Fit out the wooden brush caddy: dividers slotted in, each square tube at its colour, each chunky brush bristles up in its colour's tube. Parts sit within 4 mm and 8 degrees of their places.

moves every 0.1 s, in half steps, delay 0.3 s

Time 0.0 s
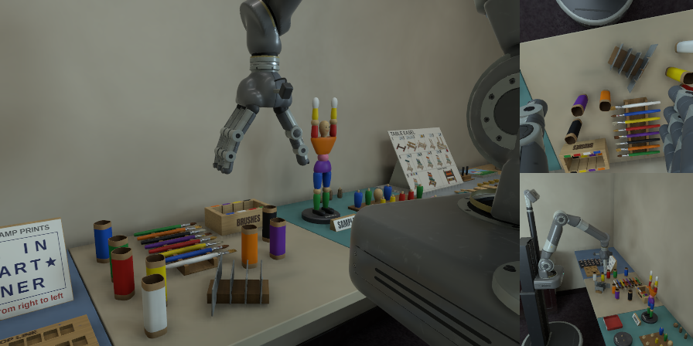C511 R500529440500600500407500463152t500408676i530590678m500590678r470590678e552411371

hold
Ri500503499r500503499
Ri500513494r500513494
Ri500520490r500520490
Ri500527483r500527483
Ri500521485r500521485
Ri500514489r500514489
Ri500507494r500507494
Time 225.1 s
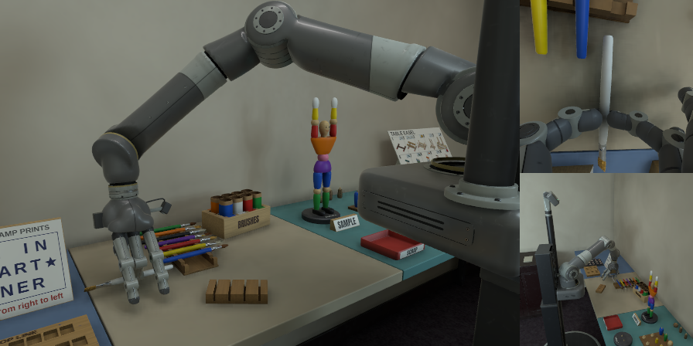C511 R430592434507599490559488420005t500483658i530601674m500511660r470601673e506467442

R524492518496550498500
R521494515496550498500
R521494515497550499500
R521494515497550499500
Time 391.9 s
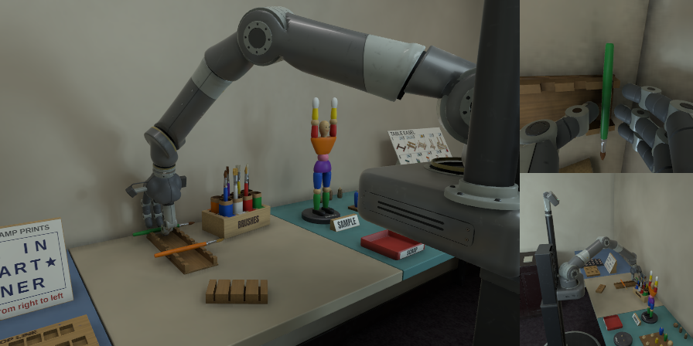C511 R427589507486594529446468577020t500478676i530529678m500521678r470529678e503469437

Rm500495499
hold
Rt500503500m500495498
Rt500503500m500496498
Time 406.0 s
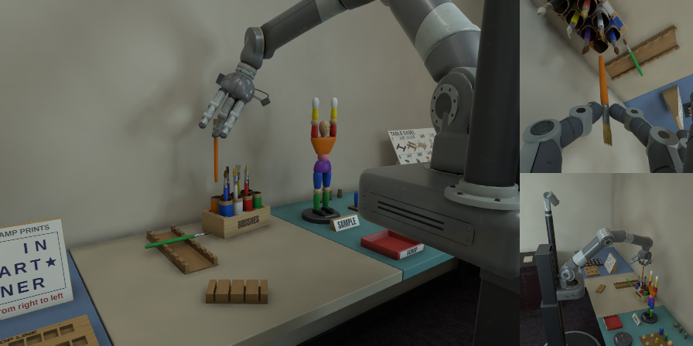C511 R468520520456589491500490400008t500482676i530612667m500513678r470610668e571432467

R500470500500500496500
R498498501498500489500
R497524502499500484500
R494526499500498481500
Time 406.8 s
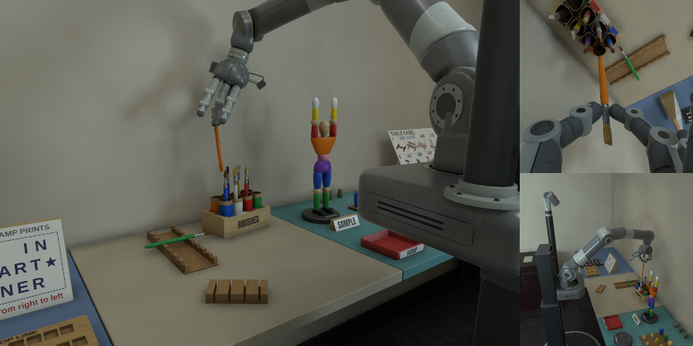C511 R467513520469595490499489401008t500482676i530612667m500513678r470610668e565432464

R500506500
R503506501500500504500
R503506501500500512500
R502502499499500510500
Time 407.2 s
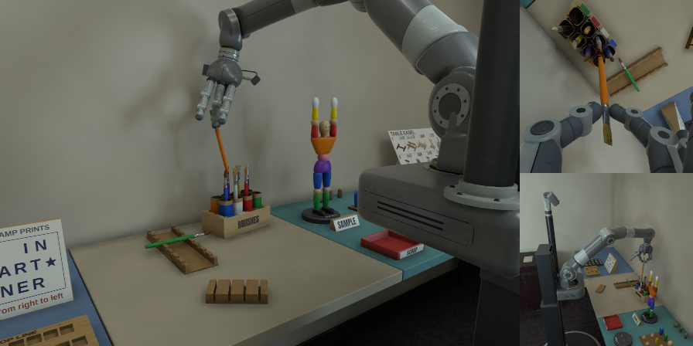C511 R467514520480598490498489401008t500482676i530612667m500513678r470610668e556435465

R500500500500500504500
hold
R500500500
R503502501501500502500
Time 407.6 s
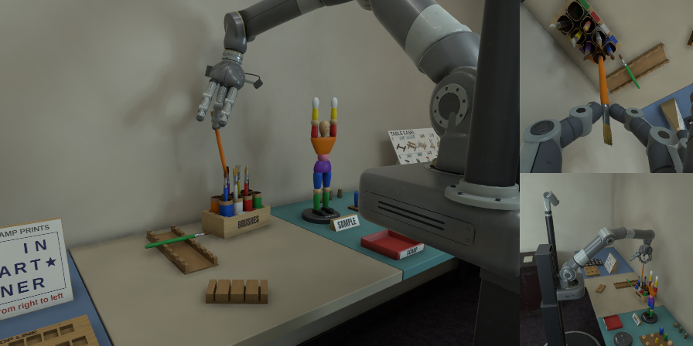C511 R467515520475596490498489401008t500482676i530612667m500513678r470610668e559434465

R503516501501500509500
R502530499499500517500
R504544500500502522500
R506552501500502522500
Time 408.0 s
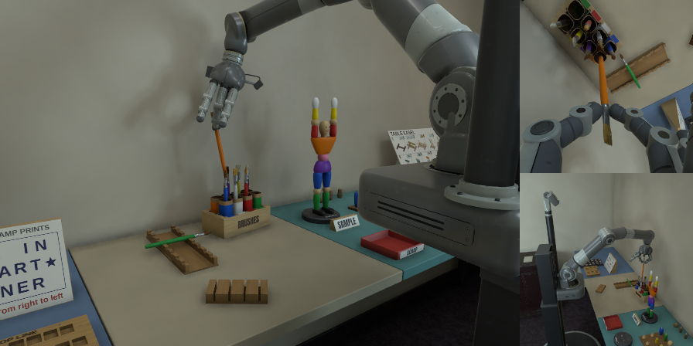C511 R467516520474596491498490401008t500482676i530612667m500513678r470610668e560434465

R504554500501500516500
R502556499501500509500
R499554498500500500500
R497546499500500488500
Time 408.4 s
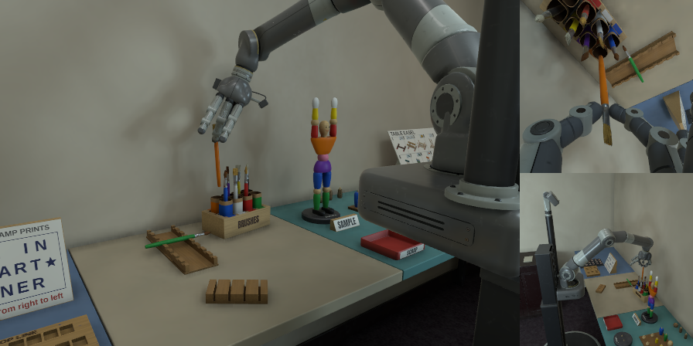C511 R467526520460591491499489401008t500482676i530612667m500513678r470610668e568434467

R497530499500500481500
R496514500499500479500
R498506501500500478500
R498506501500498478500
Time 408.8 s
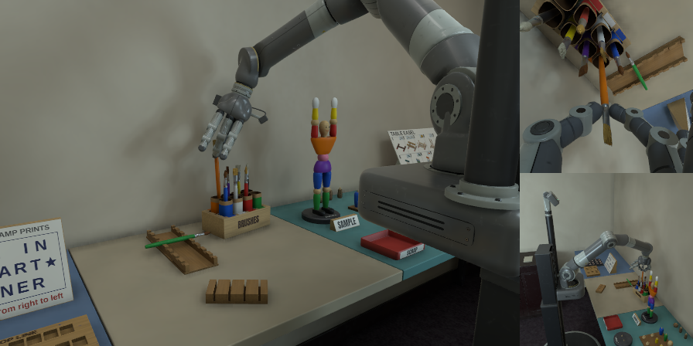C511 R467537520464593490499489401008t500482676i530612667m500513678r470610668e567437471

R497506499500498481500
R496504500501500483500
R497500499500500488500
R499500498501500497500
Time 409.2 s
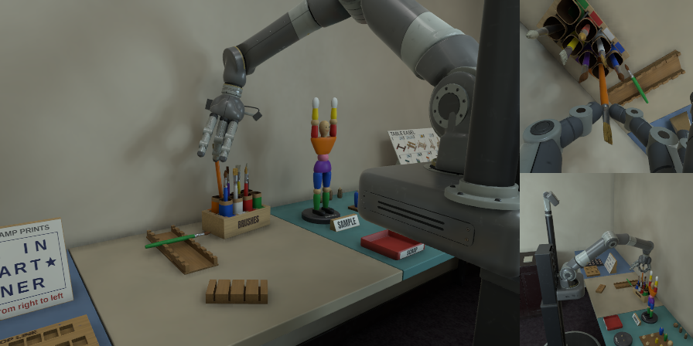C511 R467539520478597490498489401008t500482676i530612667m500513678r470610668e557441470

R503504501500500504500
R504504500500500512500
R503504501501500513500
R503502501500500512500
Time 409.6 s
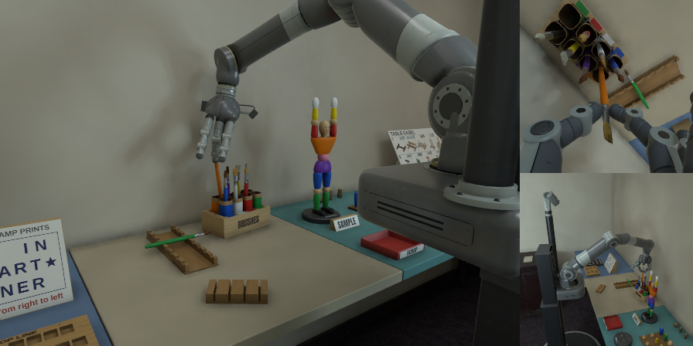C511 R467539520484598490498490401008t500482676i530612667m500513678r470610668e552443470

R502502499500500507500
hold
hold
hold
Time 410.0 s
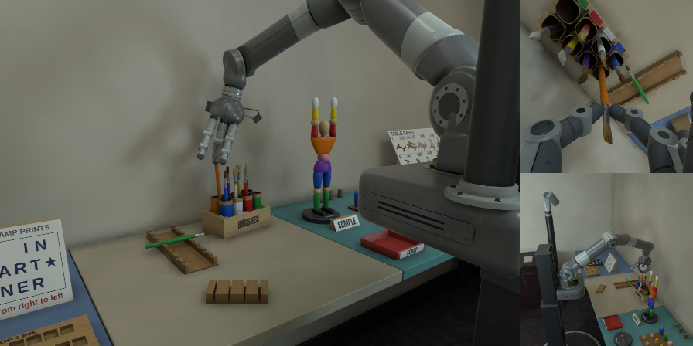C511 R467540521476597490498490401008t500482676i530612667m500513678r470610668e557441470

hold
R500498500
hold
R500488500500502504500
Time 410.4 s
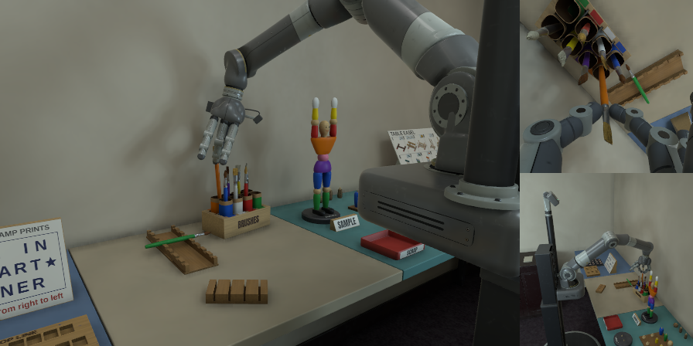C511 R467540520475596490499490401008t500482676i530612667m500513678r470610668e558441470

R500476500499502510500
R503470501500500512500
R504472500500500512500
R502482499
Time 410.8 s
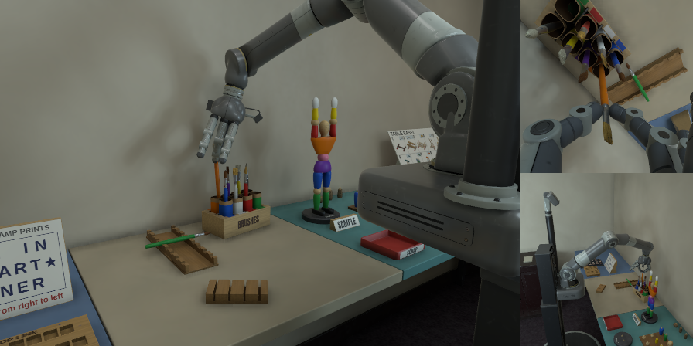C511 R467539520474596491498490401008t500482676i530612667m500513678r470610668e559440470

R502492499499500503500
hold
hold
hold
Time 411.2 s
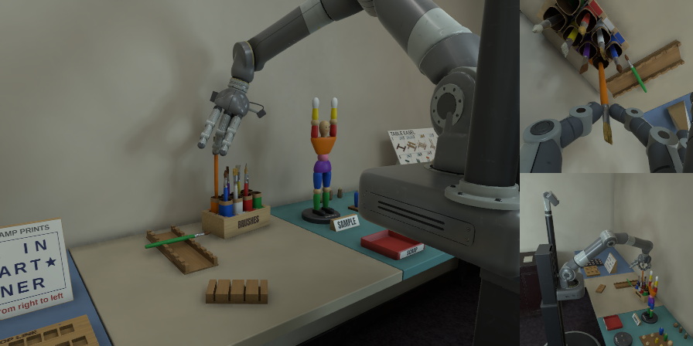C511 R467533520467594491499490401008t500482676i530612667m500513678r470610668e564437469

R499520503499502498500
R499540503m500497499
R501554502497502499500i500501499m500498499r500501499
R503558501t500502499i500502498r500503498
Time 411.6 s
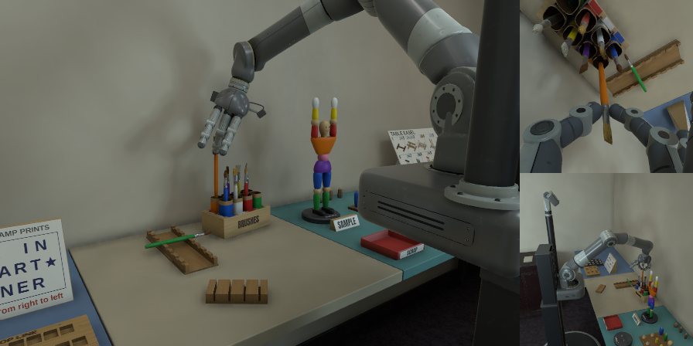C511 R467534520467594491498490401008t500482676i530612667m500513678r470610668e564437469

R500562500r500504497
R498560501i500503498r500504497
R500550500t500501500i500503498r500504497
R502536499
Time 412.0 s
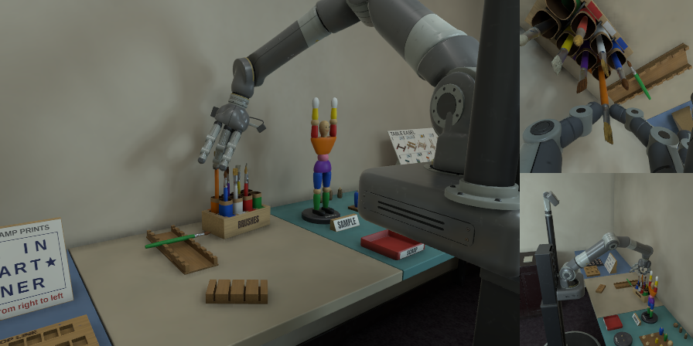C511 R467546521467594490497488401008t500483675i530613666m500514678r470612667e563441473

R502524499i500502499r500503498
R499516498
R500508500i500501499m500498500
Ri500503497
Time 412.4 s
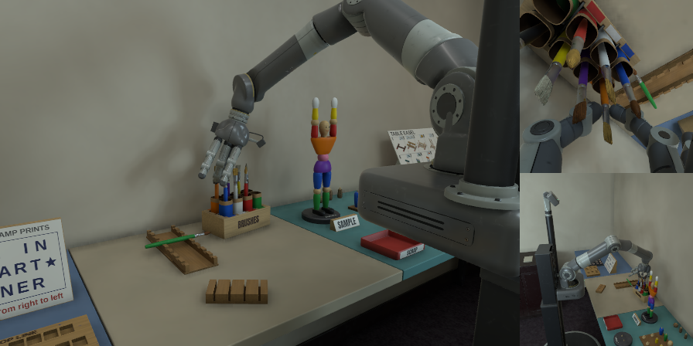C511 R467556521467594490497488401008t500482676i530616664m500514678r470616664e561446476

Rr500501499
Ri500501499m500498499
hold
R500494500
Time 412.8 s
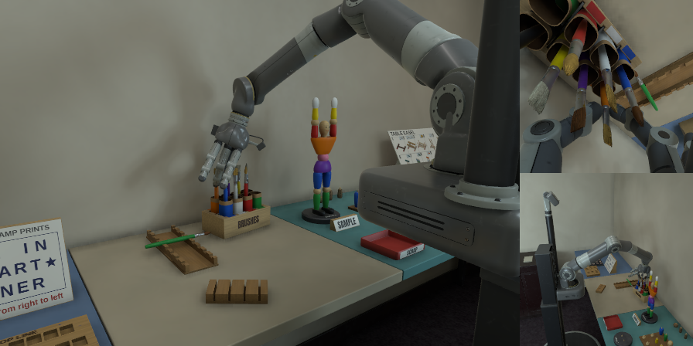C511 R467558521467594490497488401008t500482676i530619662m500514679r470618663e561447477

R500488500
R500490500
hold
hold
R499502498503500498500
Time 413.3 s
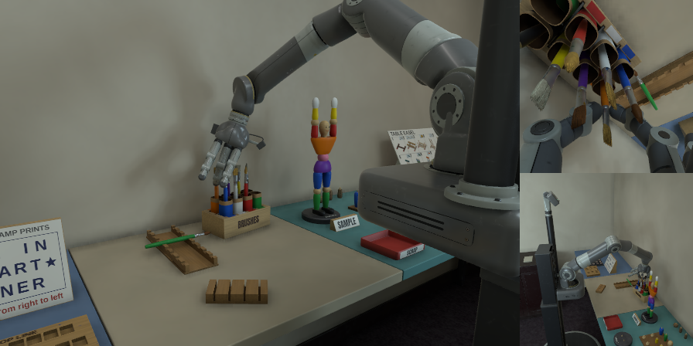C511 R467557521467594490497488401008t500482676i530619662m500514678r470618662e561447476

R499504498504500500500
R499506498503502501500
R503508501
R502506499
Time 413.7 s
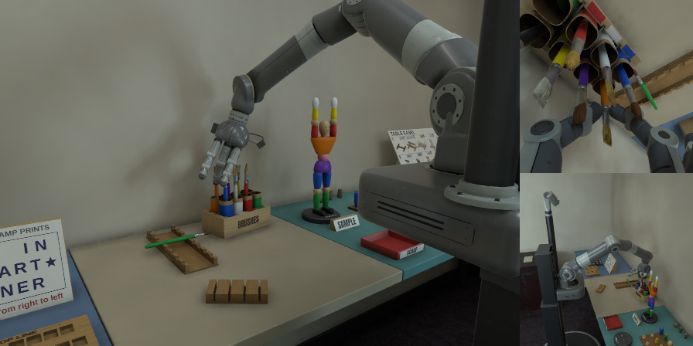C511 R467556521467594490497489401008t500482676i530619662m500514678r470618662e561446476

hold
R500500500
hold
hold
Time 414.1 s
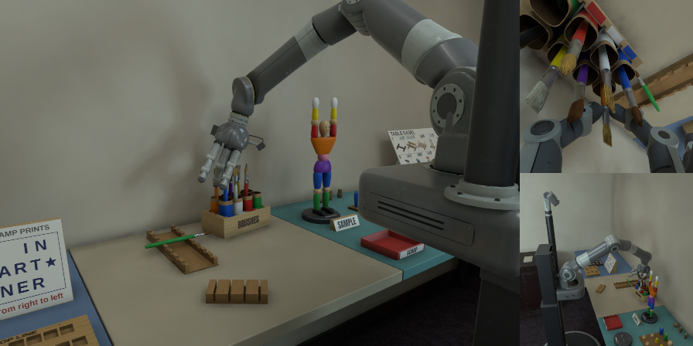C511 R467558521467594492496490401008t500482676i530619662m500514678r470618662e561446476

hold
hold
hold
hold
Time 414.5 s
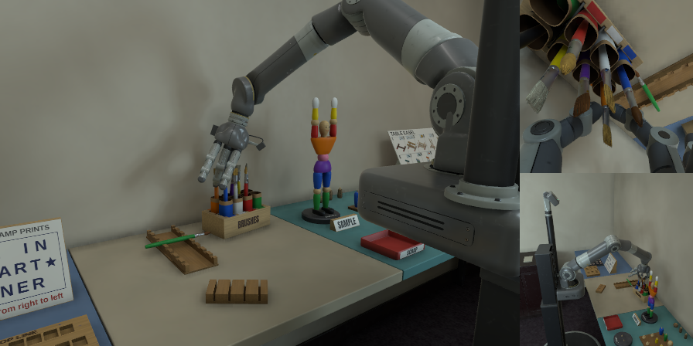C511 R467558521467594492496490401008t500482676i530619662m500514678r470618662e561446476

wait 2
Rt500501500m500499500
Rt500499500m500501500
Rt500498500m500502500
Rt500496500m500503500
Rt500495500m500504500
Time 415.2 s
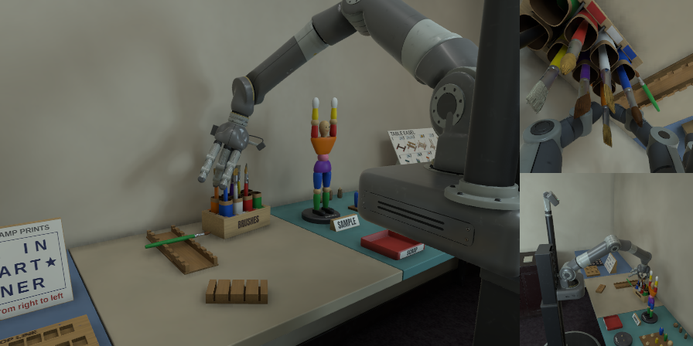C511 R467558521467594492496490401009t500482676i530619662m500514678r470618662e561446476

Ri500502498m500506500r500502498
Ri500504497r500504497
Ri500505496r500505496
Rt500499500
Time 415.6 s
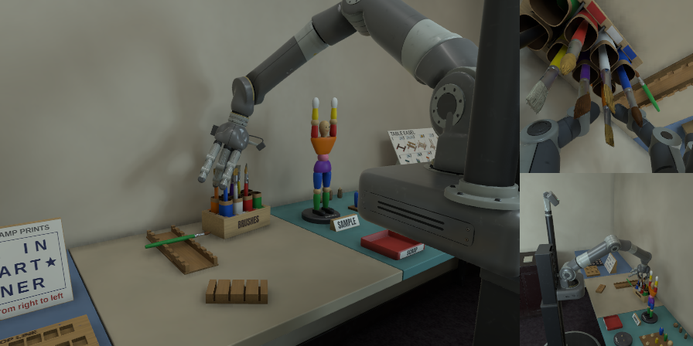C511 R467558521467594492496490401015t500479676i530619662m500517678r470618662e561446476

Ri500501499r500502498
Ri500502498
hold
R500486500
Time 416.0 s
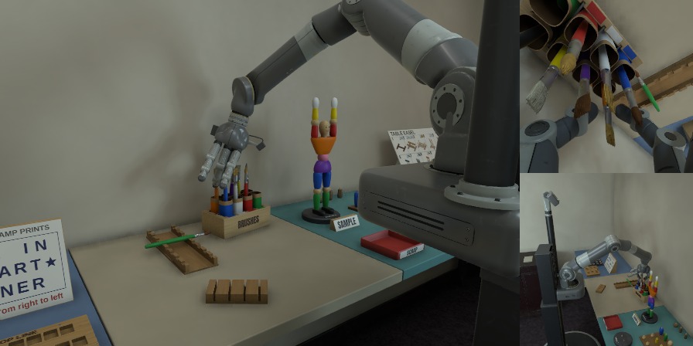C511 R467558521467594492496490401022t500477676i530623658m500521678r470623658e561446476

R500468500i500503497
R500452500
R500446500
R500450500
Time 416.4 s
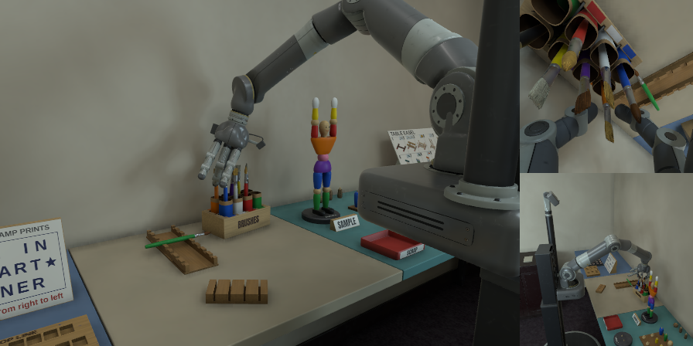C511 R467556521467594492496490401022t500476676i530623659m500522678r470624657e561446475

R500456500
R500472500
hold
hold
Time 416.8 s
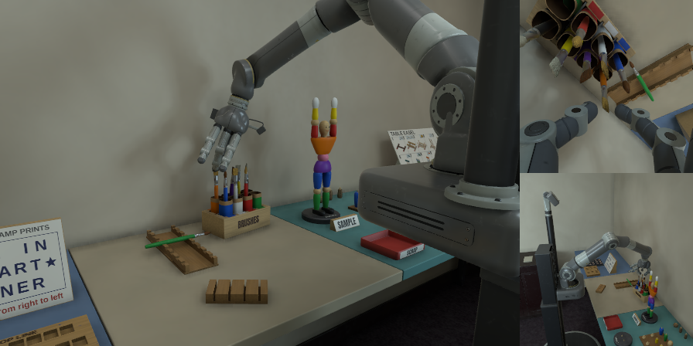C511 R467546520467594492496491401022t500476676i530622659m500522678r470624657e563441472

hold
hold
R504486500501498497500
R510474501497498492500
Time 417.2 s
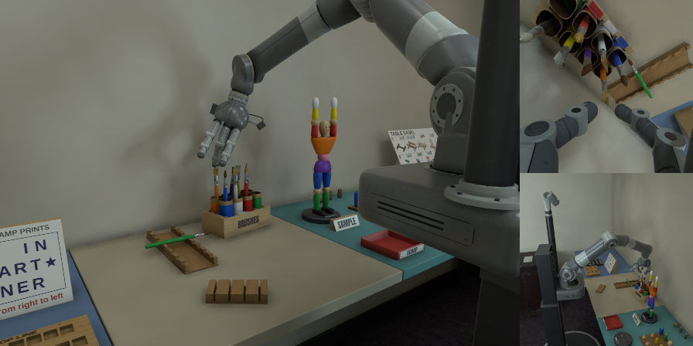C511 R467542520467594492496490401022t500476676i530622659m500522678r470624657e563439471

R520480501492498484500
R528492503488498477500
R532500501486498474500
R533502500486498474500
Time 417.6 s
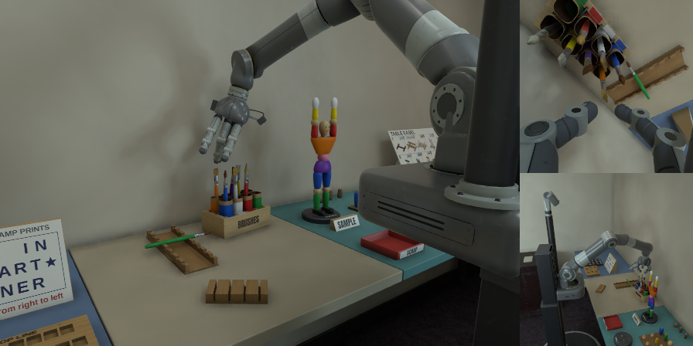C511 R469539520471595490497489401022t500476676i530622659m500522678r470624657e562439470

R529510501489498479500
R519516500492498484500
R509512499496498491500
hold
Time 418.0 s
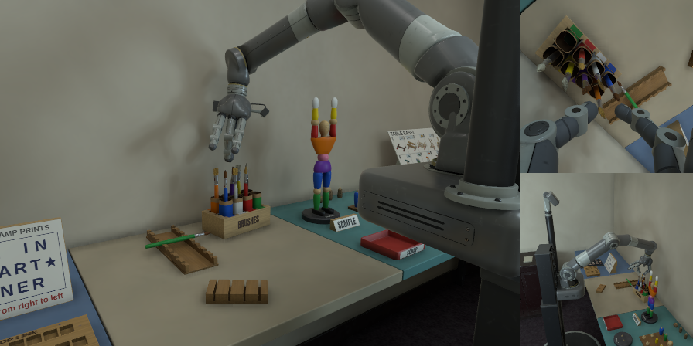C511 R476539521489597480496480402022t500476676i530622659m500522678r470624657e556443472

hold
hold
R501506502
R501510502
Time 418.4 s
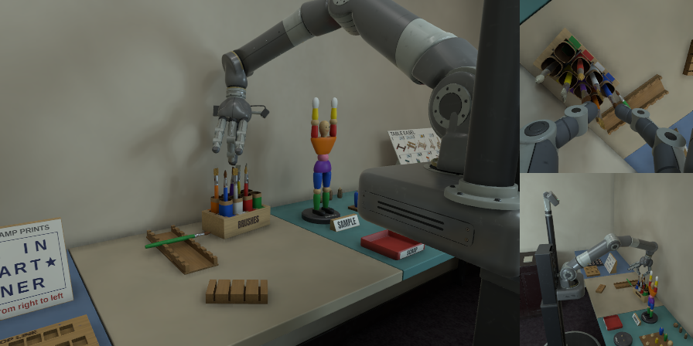C511 R478541520495597478495478403022t500476676i530622659m500522678r470624657e553446473

R501508502
hold
hold
R497502499
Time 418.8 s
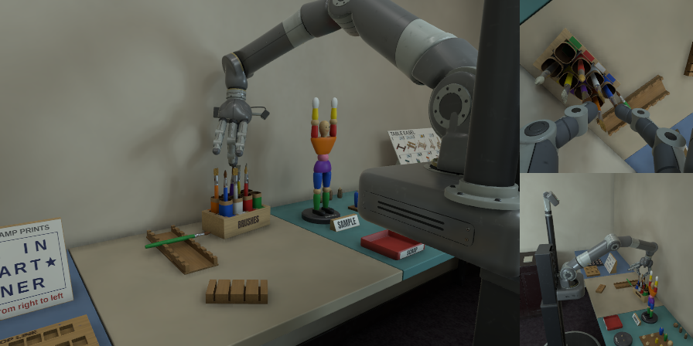C511 R478542521495597478495478403022t500476676i530622659m500522678r470624657e553447473

R496502500
R492502503
R491500504
R489500505
R489500505
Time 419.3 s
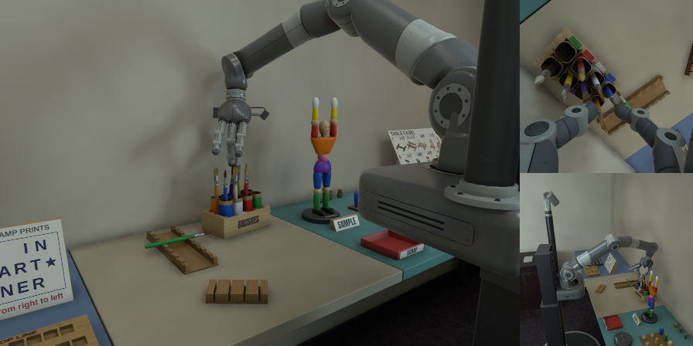C511 R478542521495597478495478403022t500477676i530622659m500522678r470624657e552447473

R491500504t500498501
R491502504
R492502503
R494502502
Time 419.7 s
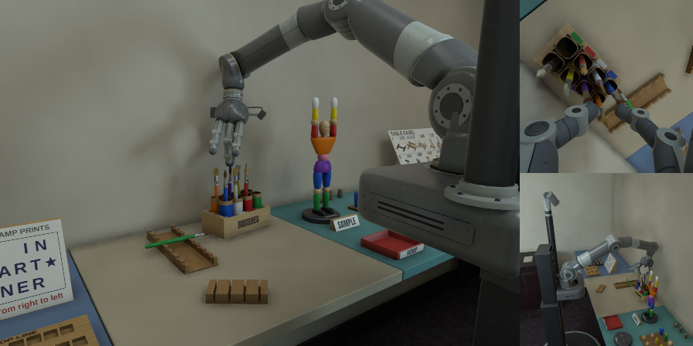C511 R476542522495597478495478403021t500477676i530622659m500522678r470624657e550449474

hold
hold
hold
R500500500
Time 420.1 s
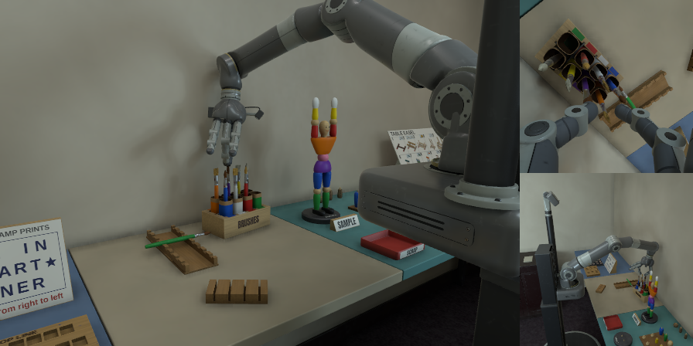C511 R474542523495597478495478403022t500477676i530622659m500522678r470624657e549451474

hold
R500498500t500498500
R499496498
R500490500t500499500
R500484500t500501500
R500474500
R500468500
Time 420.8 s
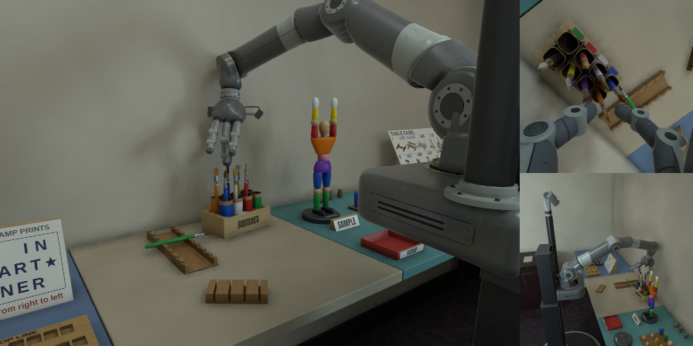C511 R474542522495597478495478403024t500475676i530622659m500522678r470624657e549451474

R502470499
R502478499
R500486500
hold
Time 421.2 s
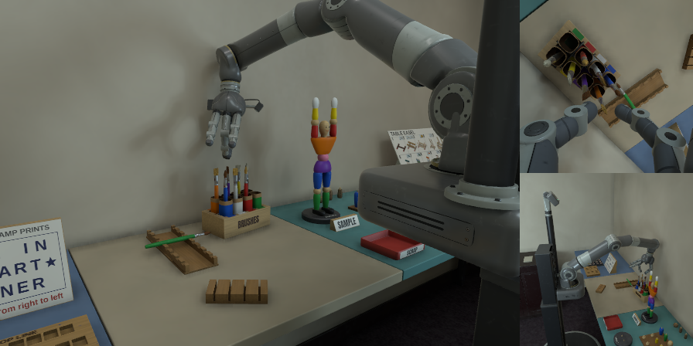C511 R474536523495597478495478403023t500476676i530622659m500522678r470624657e549449473

hold
hold
R501484497499512498500t500501500i500502498m500499500
R498470494499522498500t500502499i500501499m500497499r500498502
R495470489500524500500t500503500i500503497m500497500r500501500
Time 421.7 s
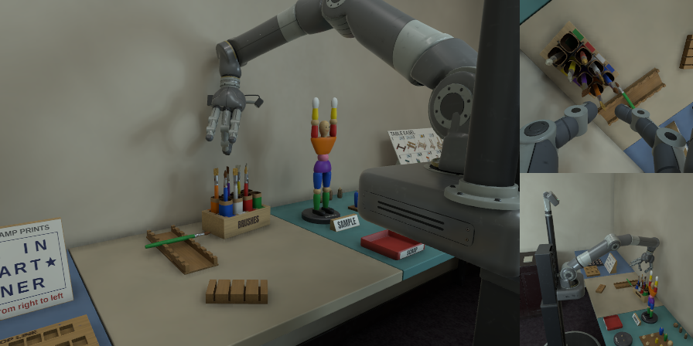C511 R474533522495597478495478403022t500476676i530622659m500522678r470624657e549448472

R491482482500526500500t500502499i500502498m500498499r500499501
R486498474498532501500t500501500i500501499m500498500r500497503
R483512466498540501500i500505496m500500501r500501499
R481526462498552501500m500501500
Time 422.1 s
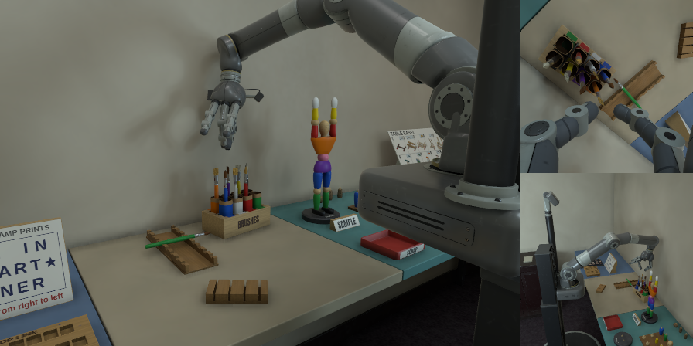C511 R473529521493597478483477404019t500477676i530621660m500520678r470624657e550445470

R480536461498562501500i500504496
R481542462498564501500i500501499
R482542464498564501500
R484542468498566501500
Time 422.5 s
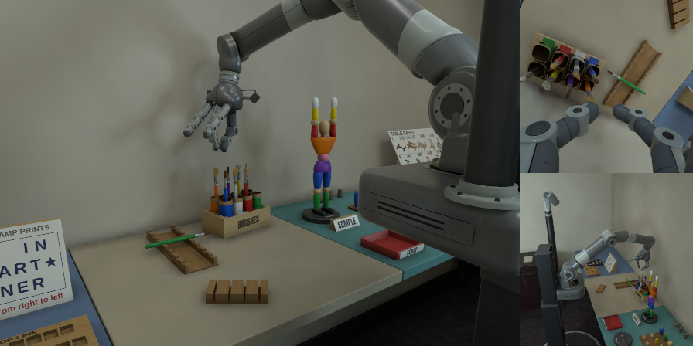C511 R470530515487597480458477412017t500478676i530623659m500519678r470622659e552439466

R485542469498566501500
R486542471499564503500
R487542473499564503500
R487544473499564503500
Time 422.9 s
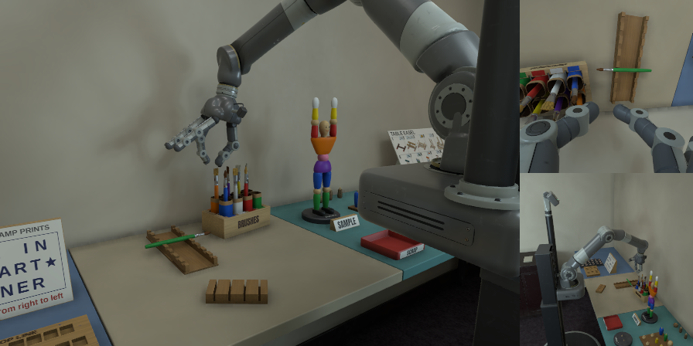C511 R465540506478597489418475449018t500478676i530625657m500519678r470623659e552433460

R486546474499564503500
R488548474499566503500
R488550474501566502500
R487552475501564502500
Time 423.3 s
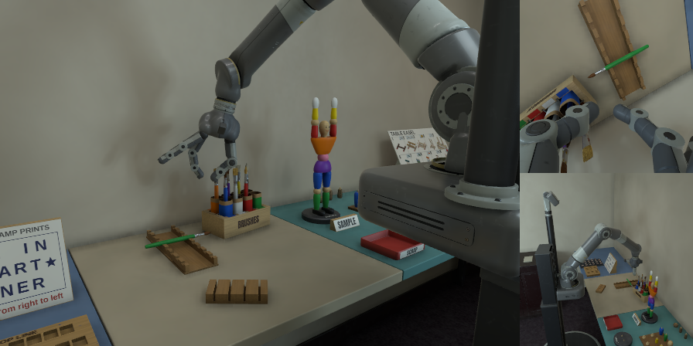C511 R462549501474597498404474489018t500478676i530625657m500519678r470623658e547429453

R485556476501564502500
R489562479501564502500
R489562483503558501500
R492556488503546501500
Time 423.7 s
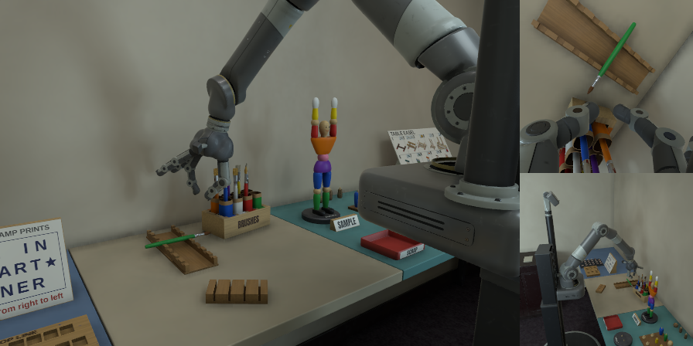C511 R459561495475596512414472543018t500478676i530625657m500519678r470623658e536430443

R496542493503532501500
R501522497503516501500
R499506498
R500500500500500500500
